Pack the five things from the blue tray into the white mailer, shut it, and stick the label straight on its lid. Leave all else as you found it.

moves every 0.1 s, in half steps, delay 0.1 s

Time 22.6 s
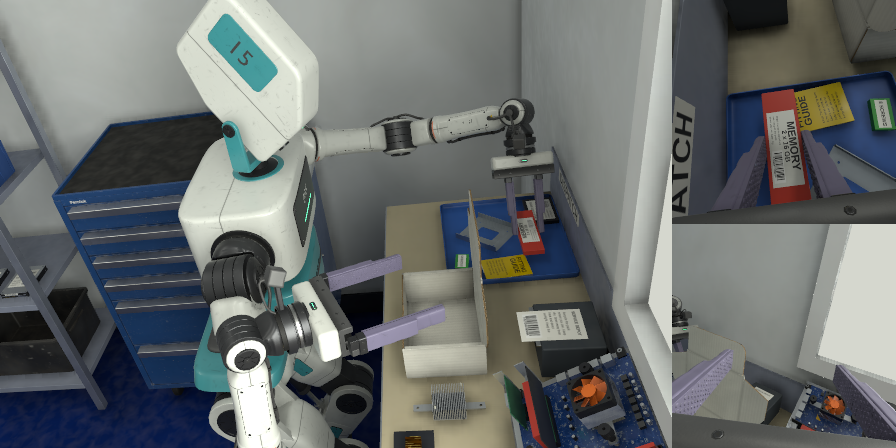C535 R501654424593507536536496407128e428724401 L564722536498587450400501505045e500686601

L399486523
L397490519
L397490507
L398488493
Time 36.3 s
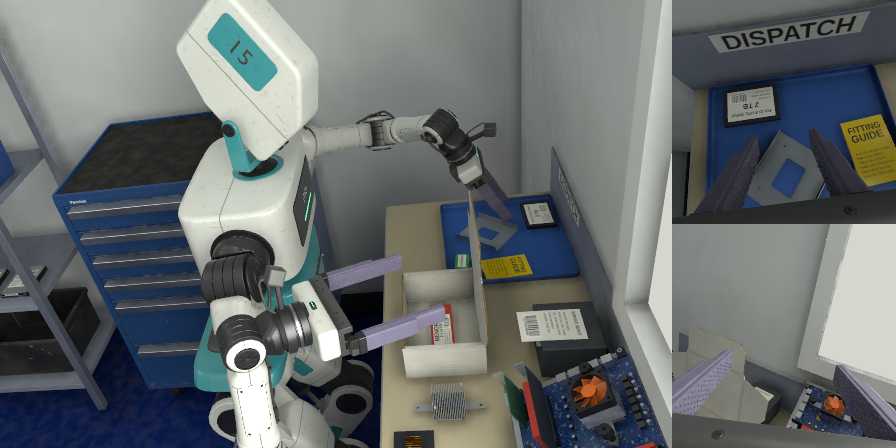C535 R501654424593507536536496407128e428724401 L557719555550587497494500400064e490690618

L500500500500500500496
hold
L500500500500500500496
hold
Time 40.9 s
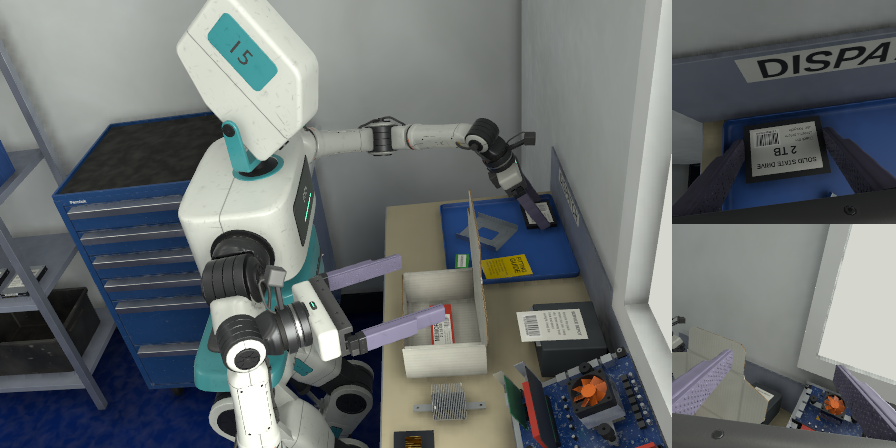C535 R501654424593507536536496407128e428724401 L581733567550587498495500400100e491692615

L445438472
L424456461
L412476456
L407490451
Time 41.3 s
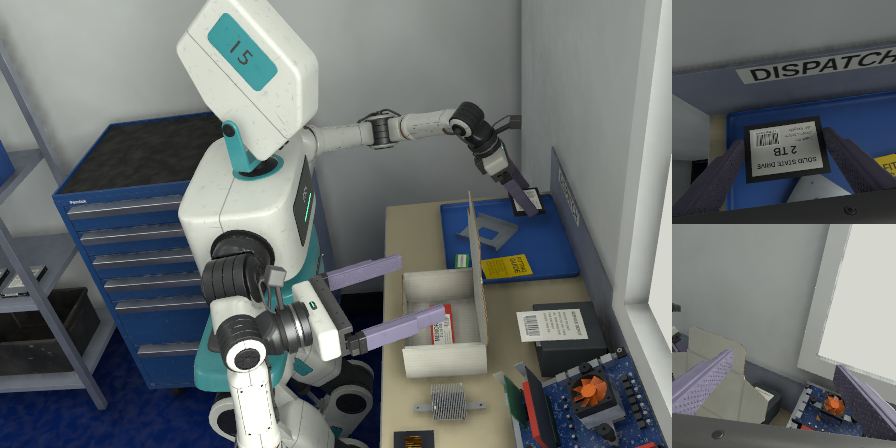C535 R501654424593507536536496407128e428724401 L570720562550586498495500400100e491689617

L407494451
L407496449
L407494449500502502500e511484493
L407490448e519458494
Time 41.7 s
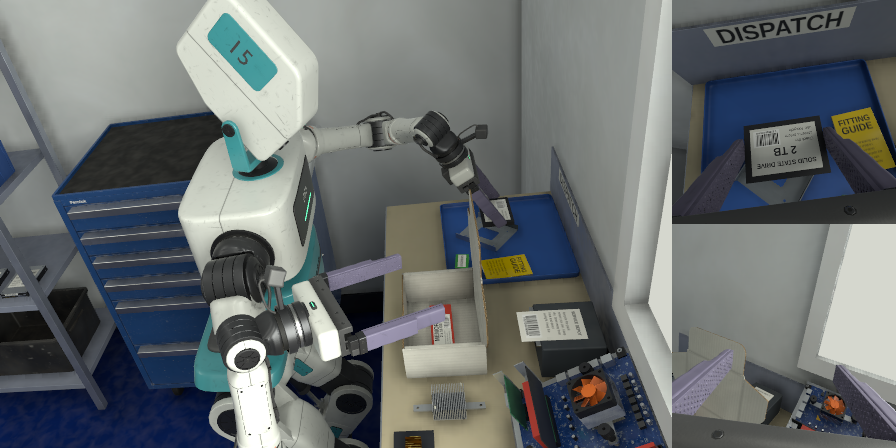C535 R501654424593507536536496407128e428724401 L548718550551586497495500400100e491689616

L409484448e526442487
L412482442e533436471
L416482436e539430454
L428484426e543426434
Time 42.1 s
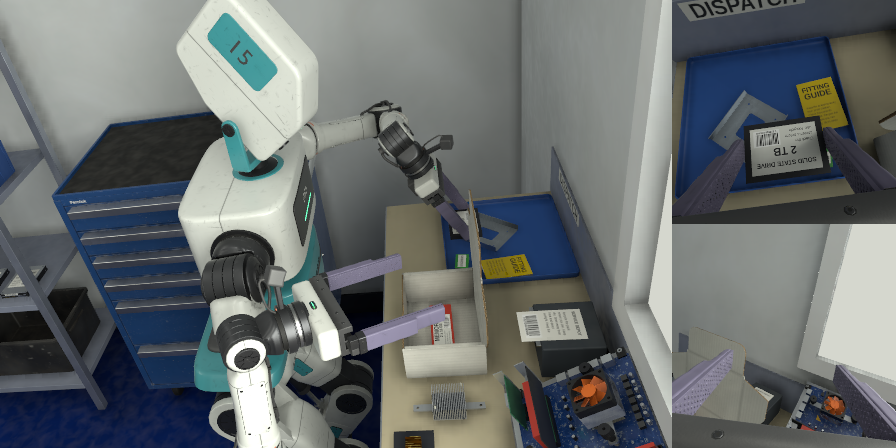C535 R501654424593507536536496407128e428724401 L529714538551586497494500400100e498676610

L443486413e542418414
L458492403e535416401
L469494398e524416396
L479498397e511424399
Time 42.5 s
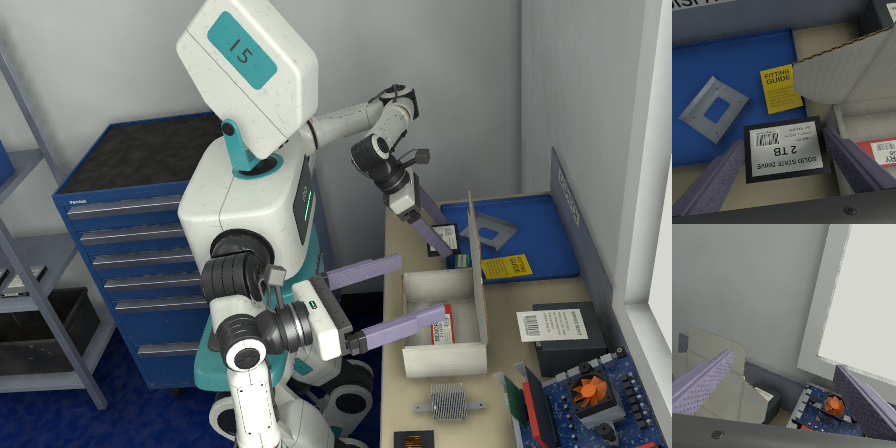C535 R501654424593507536536495407128e428724401 L518712522550586498494501400100e505662595

L487498396e503450396
L492500394e501482398
L492500394
L493500401
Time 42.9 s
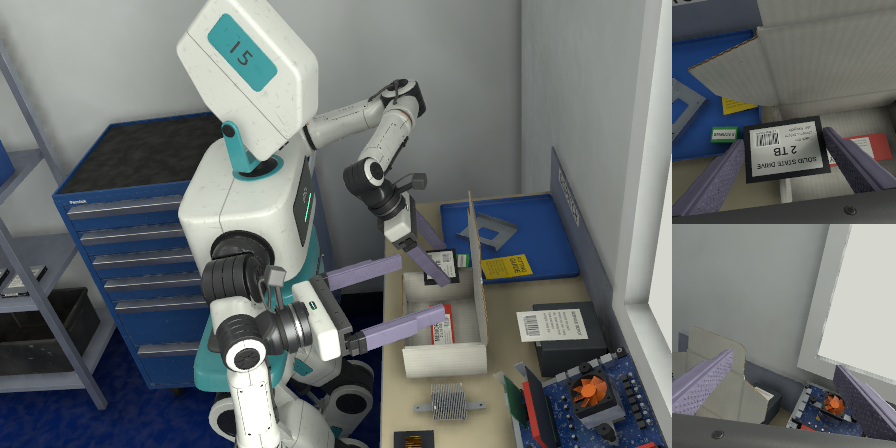C535 R501654424593507536536496407128e428724401 L515712499550587498494501400100e506651572

L494502411
L497500433
L498500460
L500498482
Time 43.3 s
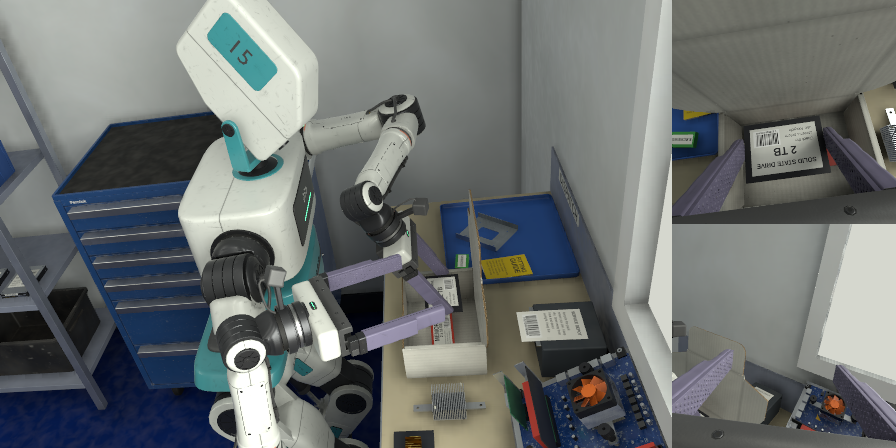C535 R501654424593507536536496407128e428724401 L513712479550587498494501400100e503651552

hold
hold
hold
L500528502
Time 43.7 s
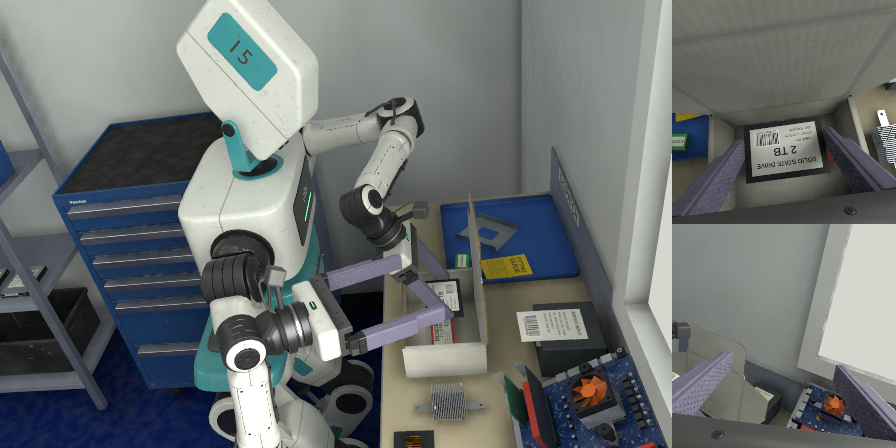C535 R501654424593507536536496407128e428724401 L514712478550587497494500400100e503651552

L500556500
L500572500
L500574500
L498562500
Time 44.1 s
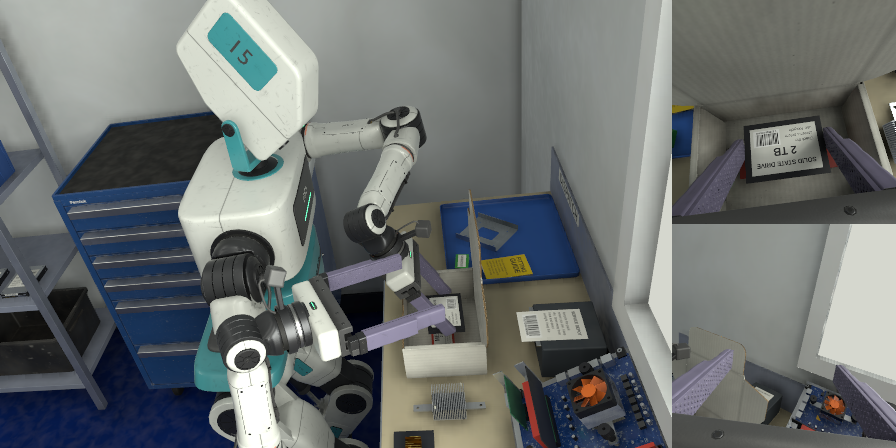C535 R501654424593507536536496407128e428724401 L514724478550587497494500400100e504656551

L500544500500500500511
L500522500
L500506500
hold
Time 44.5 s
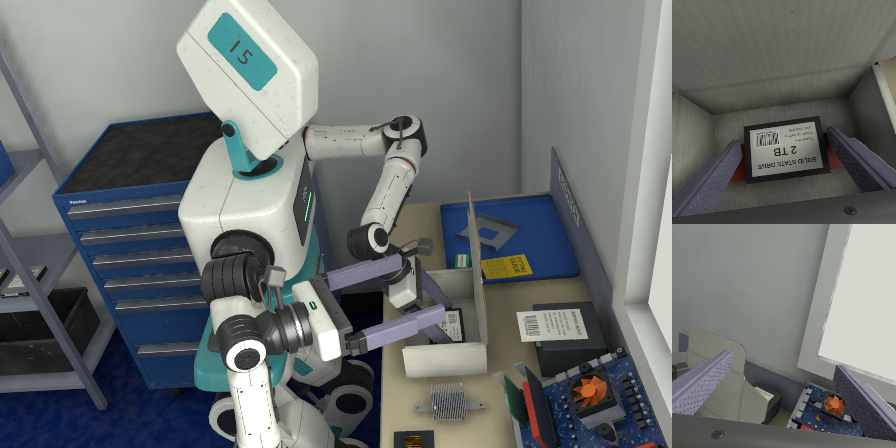C535 R501654424593507536536496407128e428724401 L514732478550587497494500400111e504662550

hold
hold
L500472500
L500444502500502500500
L499424512500508500500
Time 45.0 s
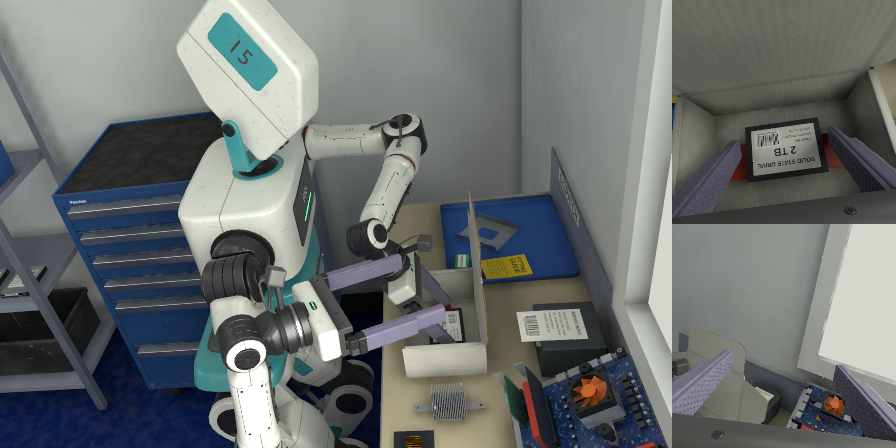C535 R501654424593507536536496407128e428724401 L514726478550587497493500400111e504659551

L497418526500514500500
L497432546500522500500
L495456560500530500500
L495474566500534500500
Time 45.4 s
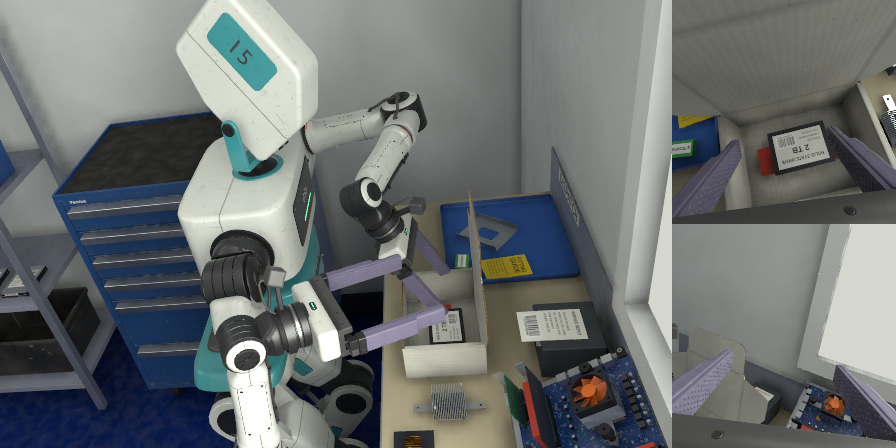C535 R501654424593507536536496407128e428724401 L513712487549586488477500403111e506652566

L495484566502534500500
L497490564502534500500
L501496563502534502500
L510502559500534502500
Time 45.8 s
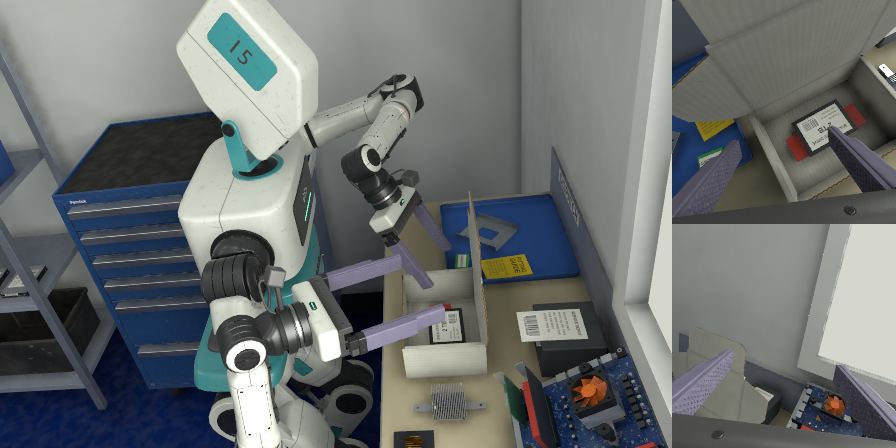C535 R501654424593507536536496407128e428724401 L512709501544587476452500412111e505653589

L518504554500534500500
L525510551500536500500
L531512550502536500500
L541516547500534500500
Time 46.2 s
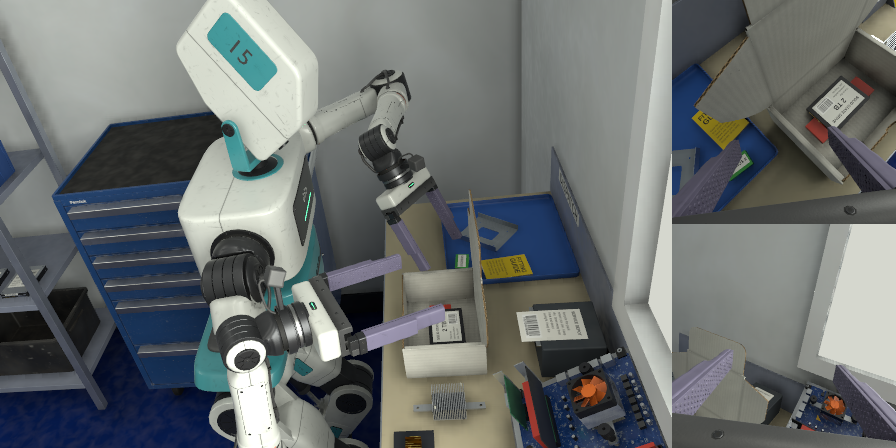C535 R501654424593507536536496407128e428724401 L516711512537587466433500426111e500658606

L548520541500534500500
L554526538500536500500
L560528537500536498500e474520533
L563528533500534498500
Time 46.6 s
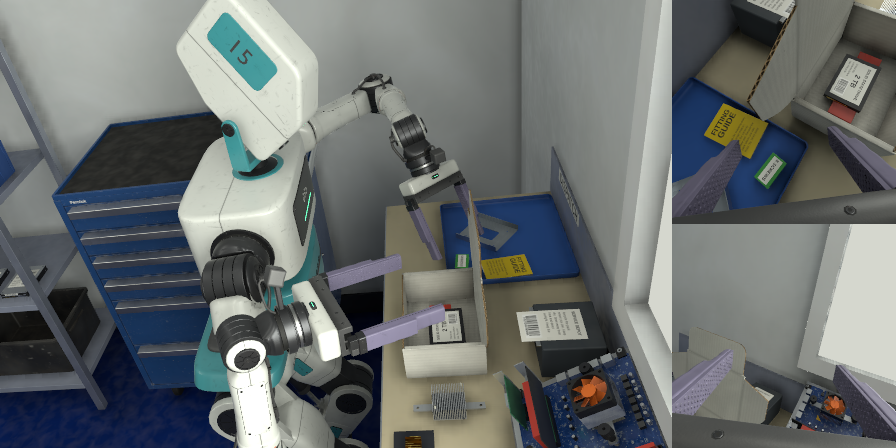C535 R501654424593507536536496407128e428724401 L529716522525587457414500449111e490665623

L563526529500534498500
L562526523502536500500
L561520517502536500500
L556512500500536498500
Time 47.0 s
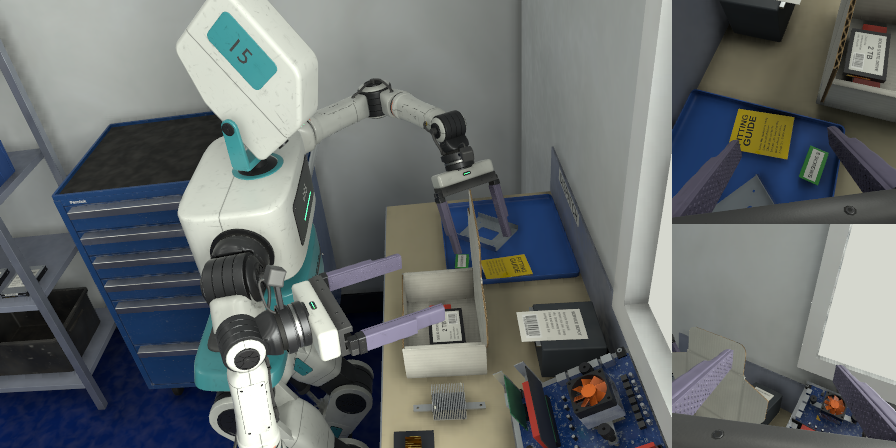C535 R501654424593507536536496407128e428724402 L541721527514587452405499470111e490668623

L548502485500534498500
L536492470500528498500
L522486464500522498500
L511490477500512498500
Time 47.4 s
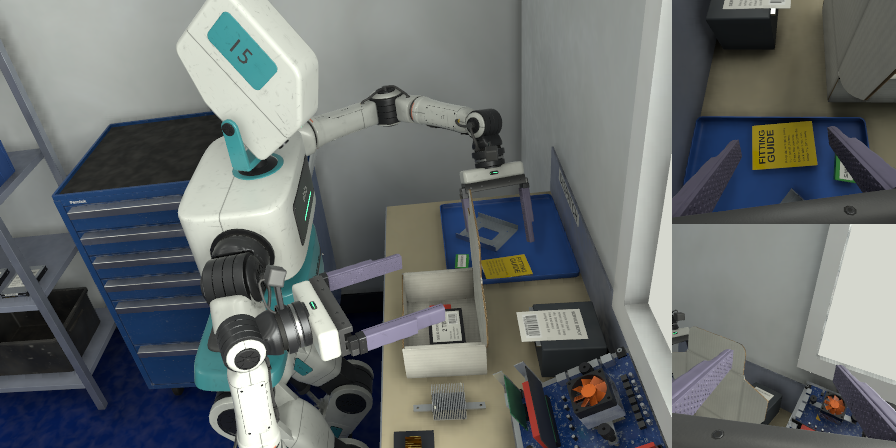C535 R501654424593507536536496407128e428724402 L550721522503587450400499493111e497671613

L503496492
hold
hold
L502522500
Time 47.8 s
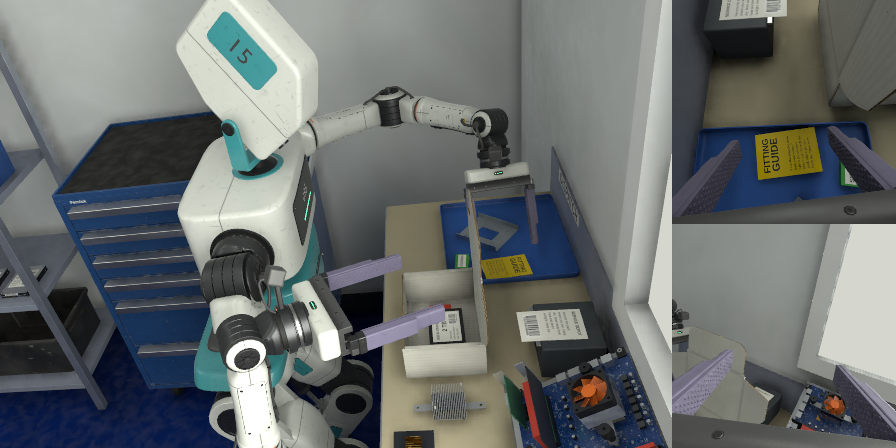C535 R501654424593507536536496407128e428724402 L551720520502587450400500496111e499670609

L500544500
L500554500
L500552500
L500544500
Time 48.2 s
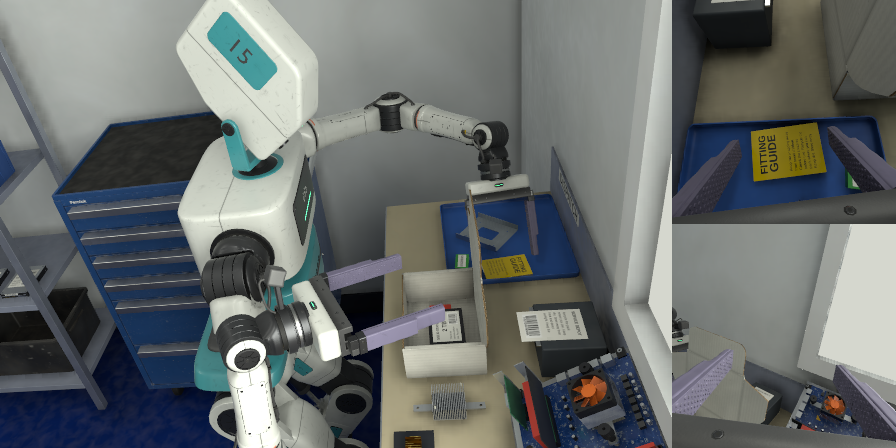C535 R501654424593507536536496407128e428724402 L551729520502587450400500496111e499674609

L500534500
L500518500
L500506500
hold
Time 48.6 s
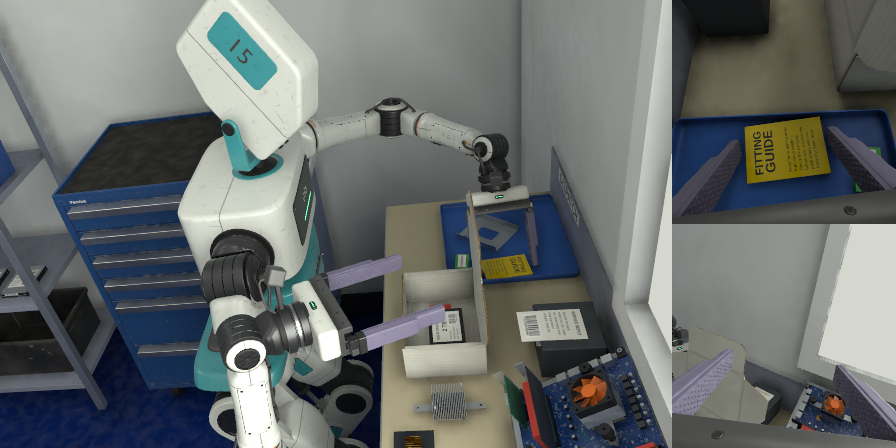C535 R501654424593507536536496407128e428724402 L551735520502587450400500496111e498677609

L500500500500500500496
hold
hold
L500500500500500500496
hold
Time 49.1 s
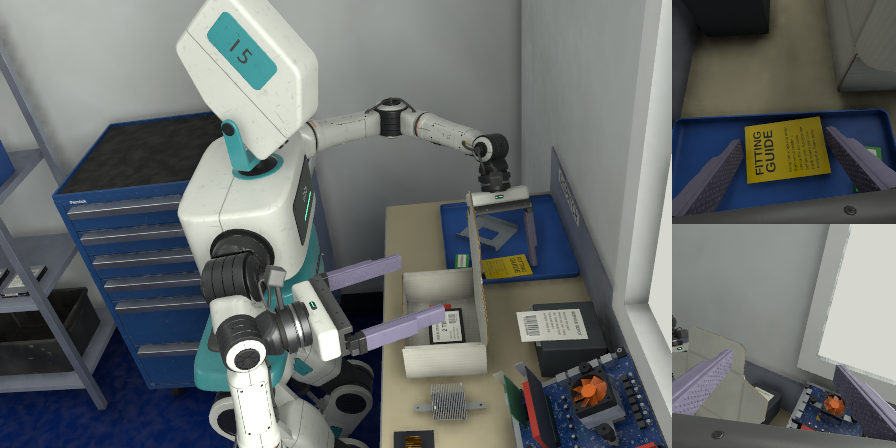C535 R501654424593507536536496407128e428724402 L551735520502587450400500496102e498677609

L500500500500500500496
hold
L500500500500500500496
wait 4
L500472500
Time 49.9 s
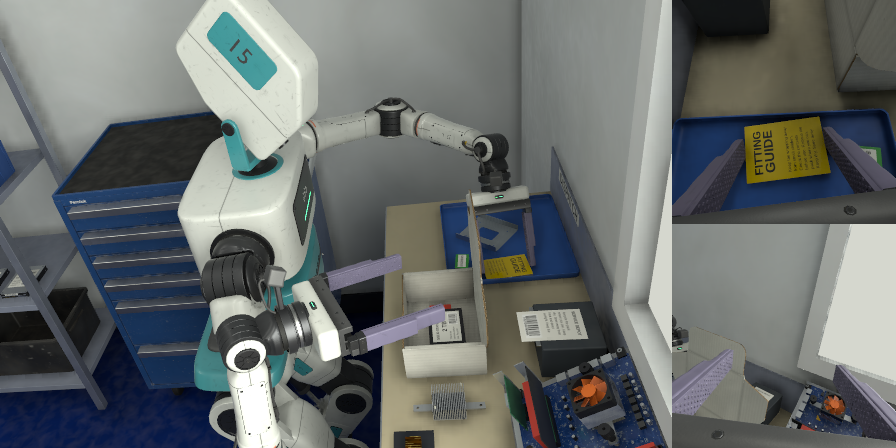C535 R501654424593507536536496407128e428724402 L551735520502587450400500496099e498677609

L500444504500498500500
L497432524500490500500
L491442547500482500500
L483466559500474500500
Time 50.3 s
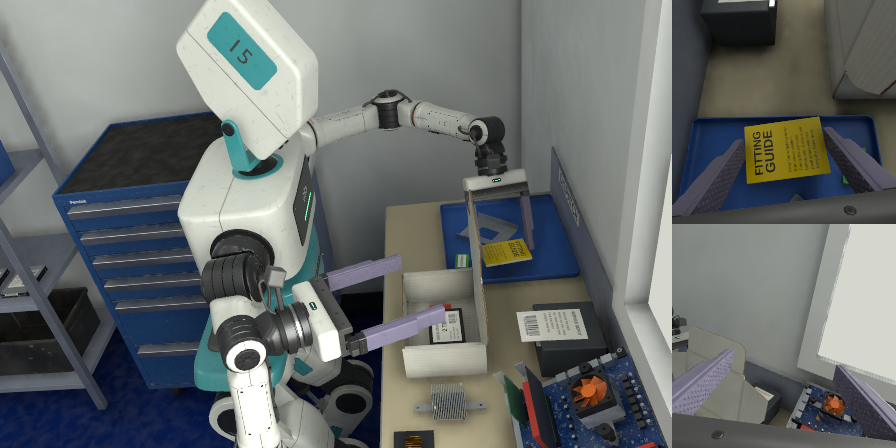C535 R501654424593507536536496407128e428724402 L550723526506587450401500489099e496672615

L474488555500468500500e455482565
L458492536500466502500
L442484512500466502500
L428478492502466502500
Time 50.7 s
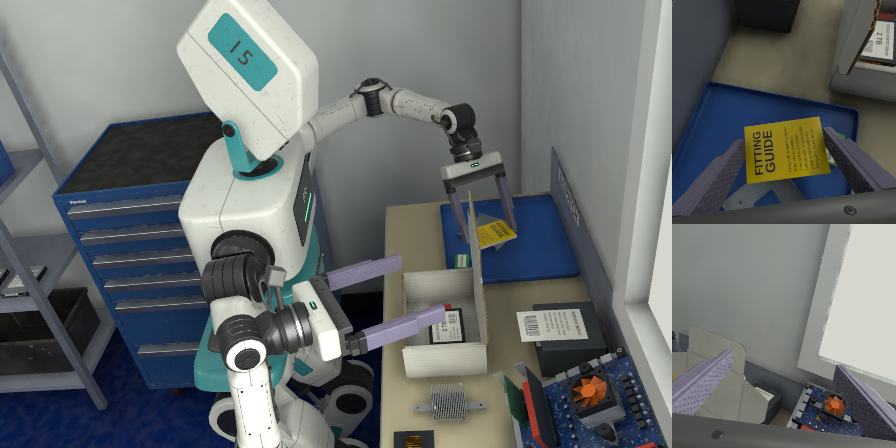C535 R501654424593507536536496407128e428724401 L541719533518586453407500464099e487668627

L422474477502466500500
L421474467500464500500
L424476459500464502500
L435478453500466502500
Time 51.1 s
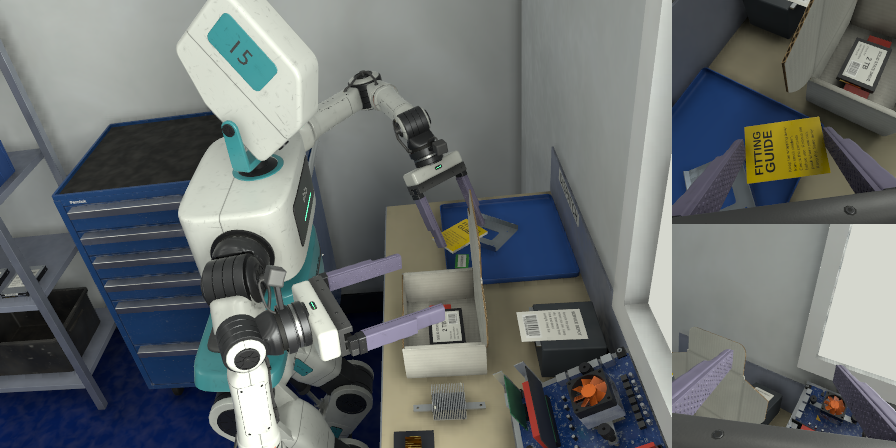C535 R501654424593507536536496407128e428724401 L526714528529586459418501443099e485664628

L447482448500466502500
L460488441498464502500
L471492438498464502500
L479494433500466502500e550466393
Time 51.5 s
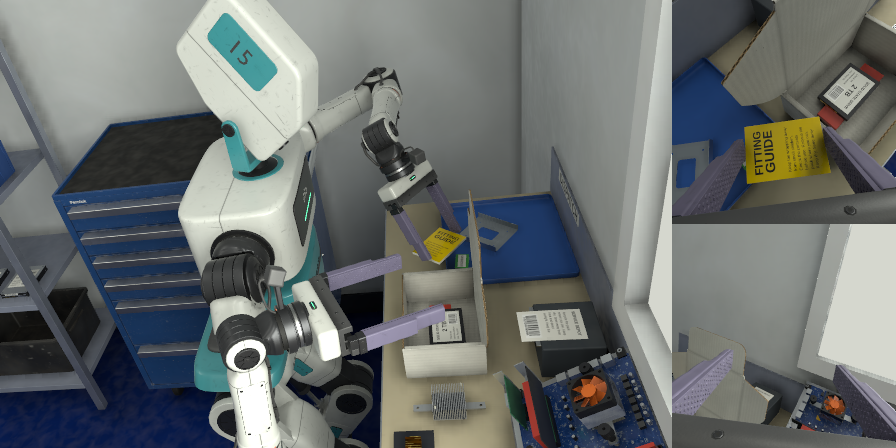C535 R501654424593507536536496407128e428724401 L515711515539587469438500422099e498657610

L485498432500466500500
L494500429500464500500
L498502425498464500500
L502504424498466500500
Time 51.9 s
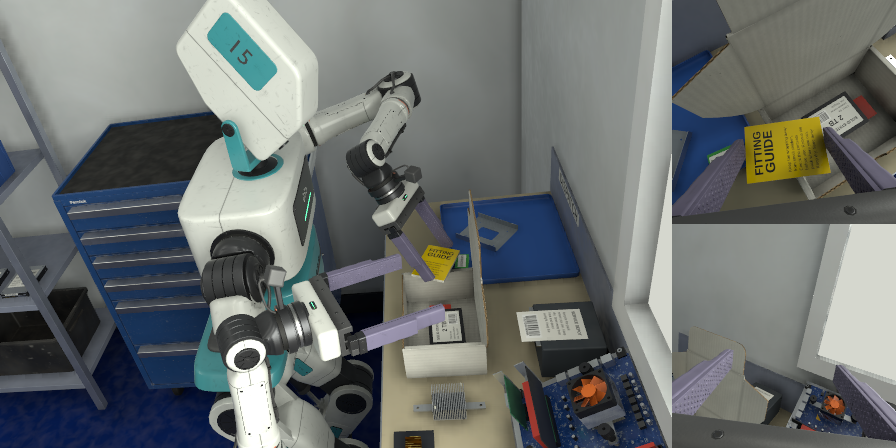C535 R501654424593507536536496407128e428724401 L513710501545587480458501409099e505653590

L502504426498466500500
L502504426500466500500
L502504430500468500500
L500504446498476500500
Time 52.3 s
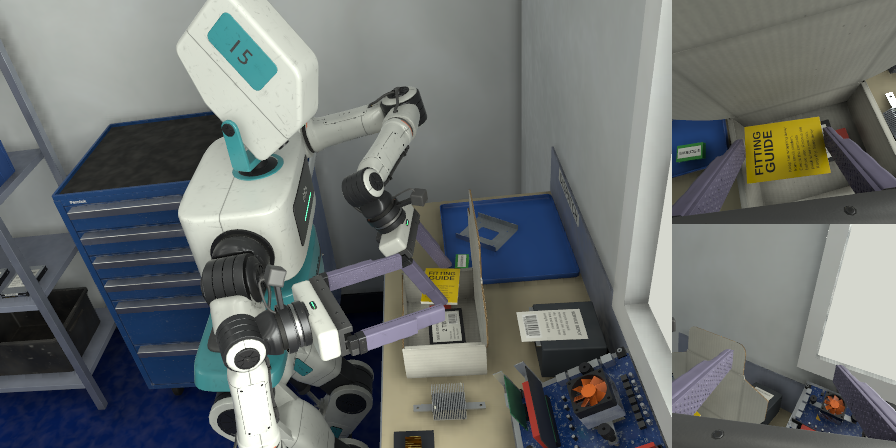C535 R501654424593507536536496407128e428724401 L514712485549587492483501401099e506651564

L502502464498484498500
L502500482
hold
hold
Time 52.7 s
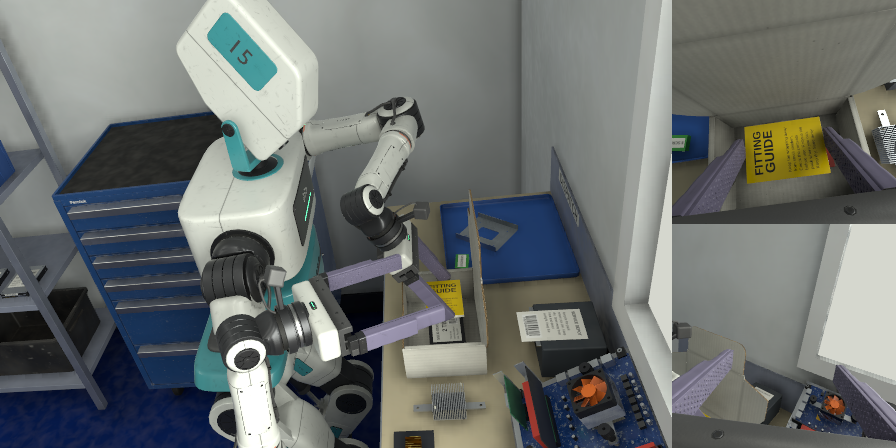C535 R501654424593507536536496407128e428724401 L514712478550587497493500400099e503651552

hold
L500524500
L500550500
L498564500
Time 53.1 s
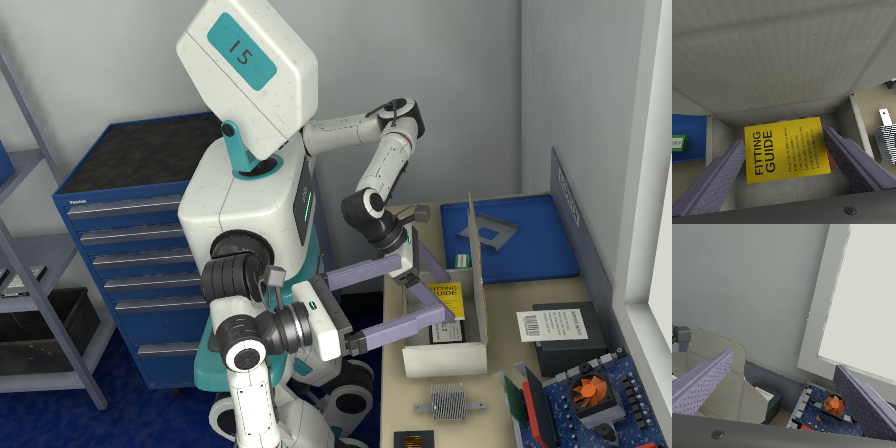C535 R501654424593507536536496407128e428724401 L514715478550587497493500400099e503652552

L500566500500498500500
L500556500
L500538500500500500511
L498518500
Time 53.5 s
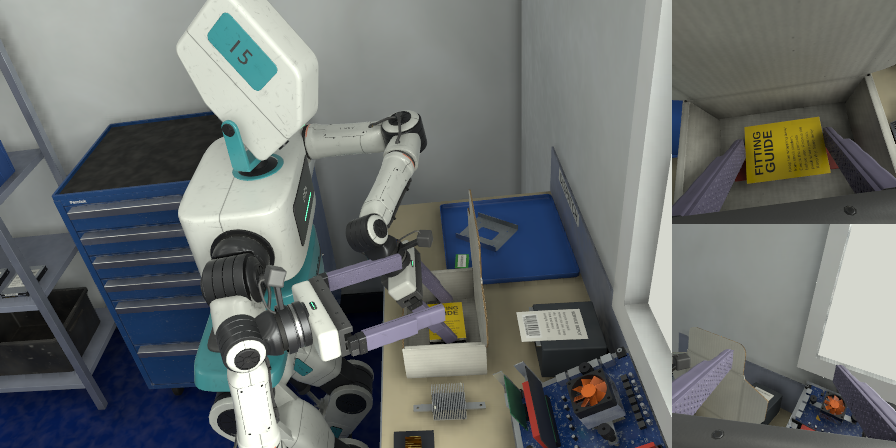C535 R501654424593507536536496407128e428724401 L514728478550586497494500400099e504659551

L498506500
hold
hold
hold
L500472502
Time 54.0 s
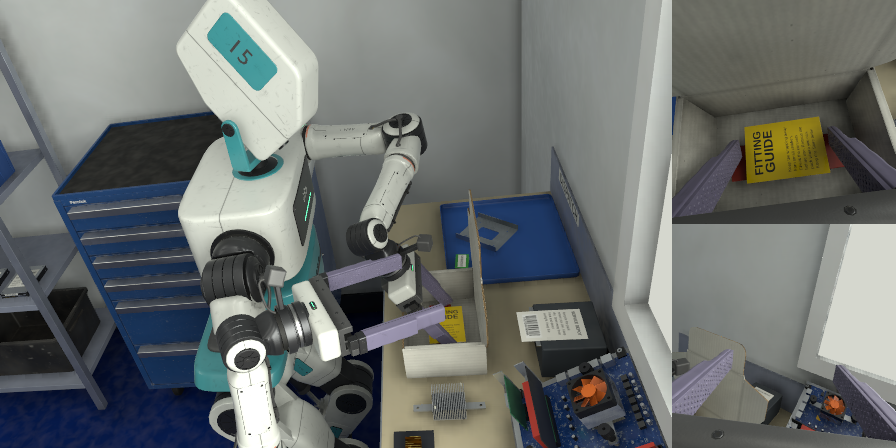C535 R501654424593507536536496407128e428724401 L514730478550586497494500400110e504660550

L502442504
L504424517500504502500
L510422535500508500500
L517440562500514500500
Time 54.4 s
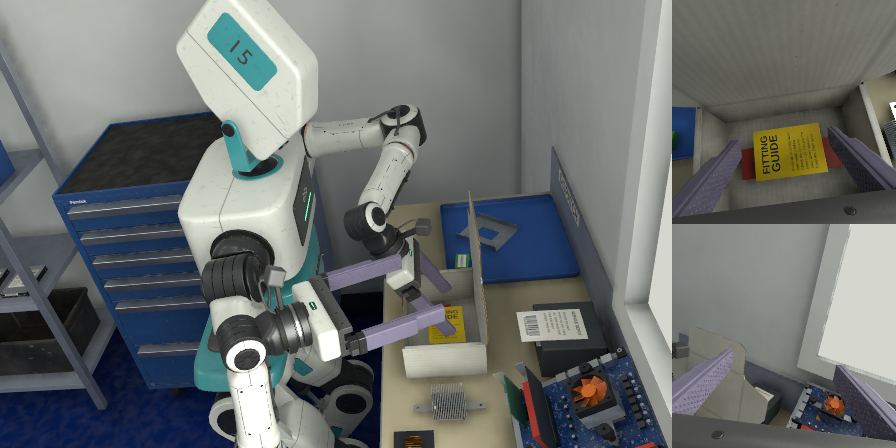C535 R501654424593507536536496407128e428724401 L515717481550587496491500400110e505653557

L521466585500518500500
L524488595500522500500
L523498597500522500500e495504632
L525504597502522500500e484508631
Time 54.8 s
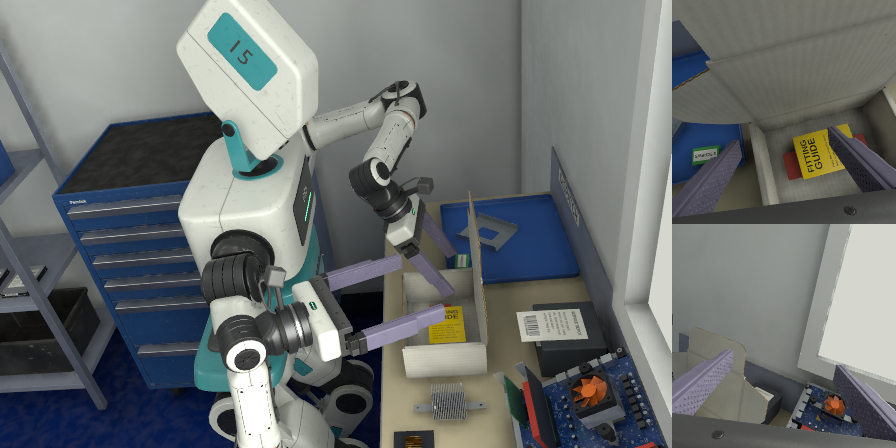C535 R501654424593507536536496407128e428724401 L519710499549586488477500403110e506652583

L528506596502522500500e471514632
L532510596502522502500e460522628
L536512595502522502500e448524625
L542514591500522500500
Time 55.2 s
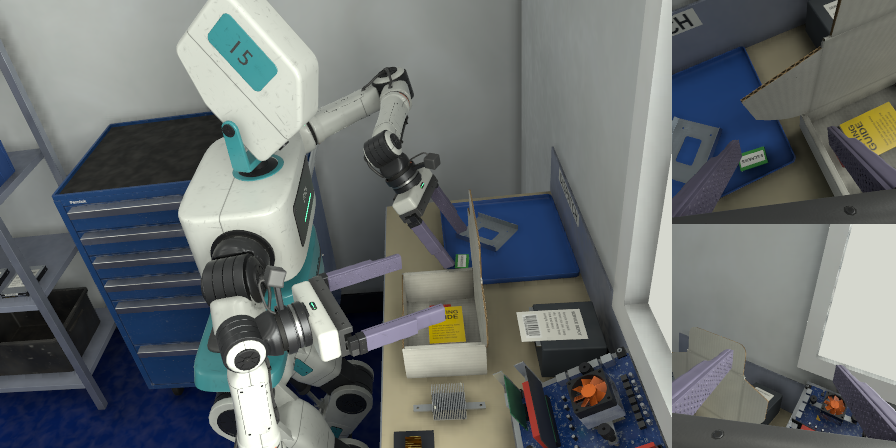C535 R501654424593507536536496407128e428724401 L524712517546587481462500407110e500655605

L547516588500522500500
L553518586500522500500
L555520585502522500500
L555520583502522498500
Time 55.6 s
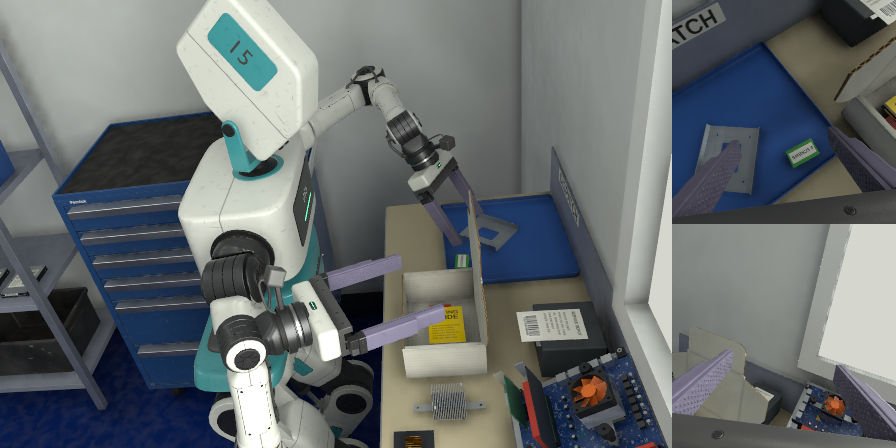C535 R501654424593507536536496407128e428724401 L534715537542587473447499415110e486661627

L552520576500522498500
L543516563500518498500
L531510544500512500500
L516504522502506500500
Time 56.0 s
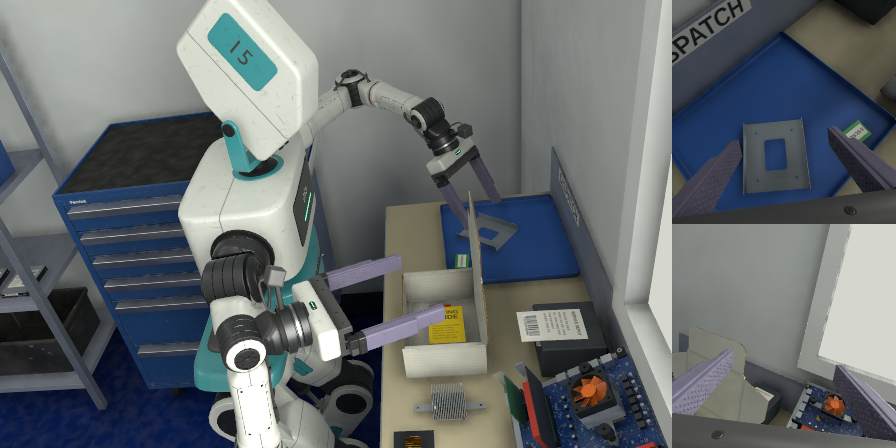C535 R501654424593507536536496407128e428724401 L546720554537586466434500425110e475666637

hold
L500500500
hold
L500504500
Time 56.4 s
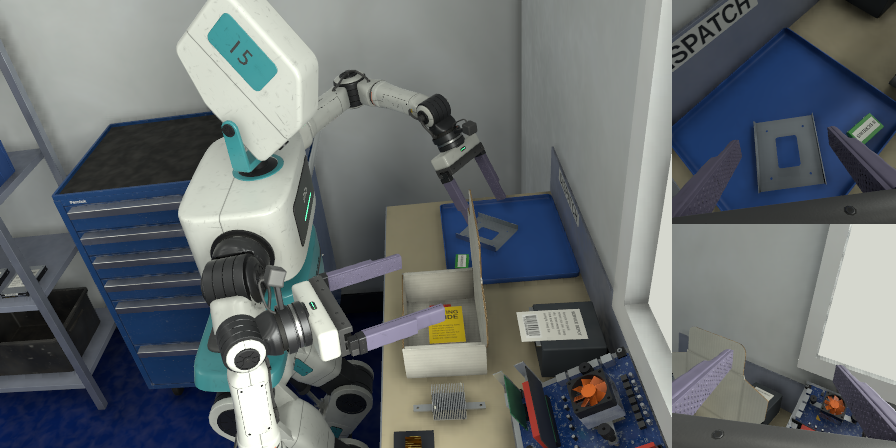C535 R501654424593507536536496407128e428724401 L547720556537587466432500426110e475666637

L500522500
L500542500e500508502
L498552500e498510502
L498552500e498514502
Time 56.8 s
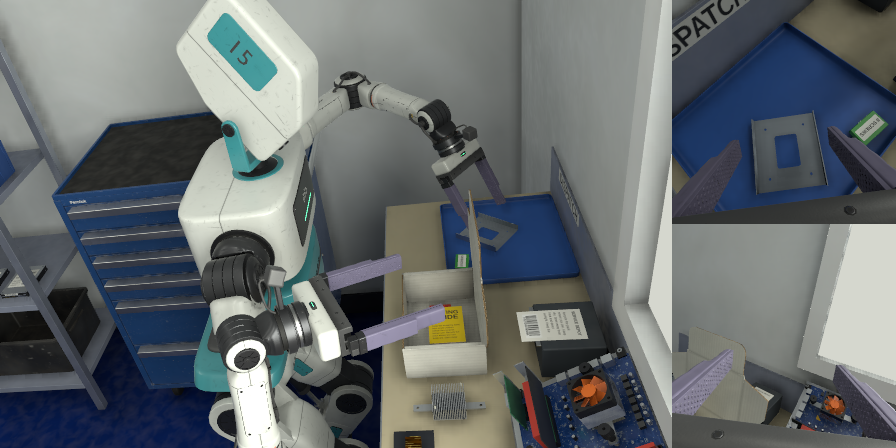C535 R501654424593507536536496407128e428724401 L547726556537587467432500426110e475667637

L500544500e500514500
L500534500
L500518500
hold
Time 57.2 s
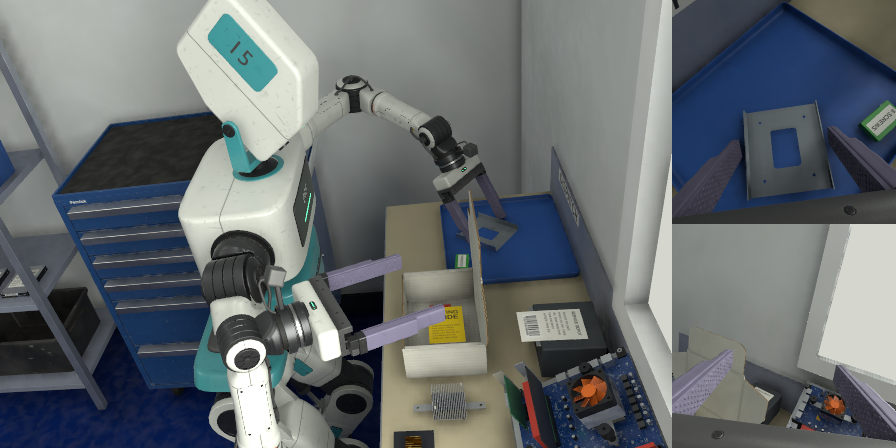C535 R501654424593507536536496407128e428724401 L547734556537587467433500426110e475670637

hold
L500500500500500500496
hold
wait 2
L500500500500500500496
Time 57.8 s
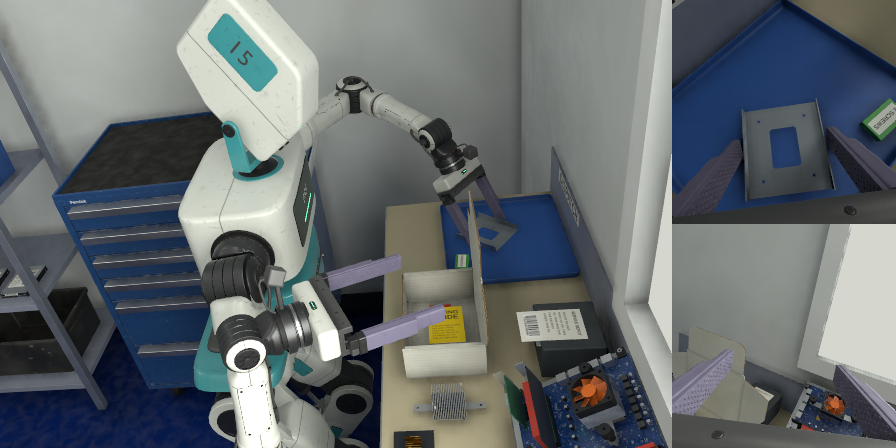C535 R501654424593507536536496407128e428724401 L547735556537587467433500426106e475670637

hold
L500500500500500500496
hold
L500500500500500500496
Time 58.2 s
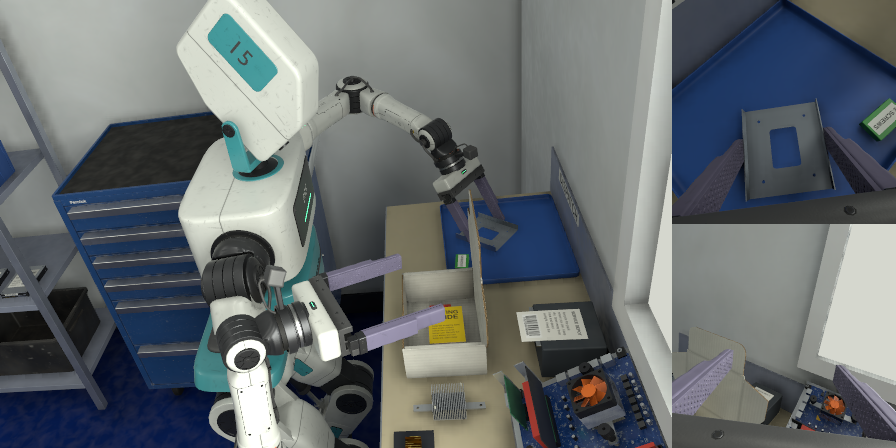C535 R501654424593507536536496407128e428724401 L547735556537587467433500426100e475670637

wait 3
L500470500
L496440498500498500500
L474426483500492500500
L449432466500486500500
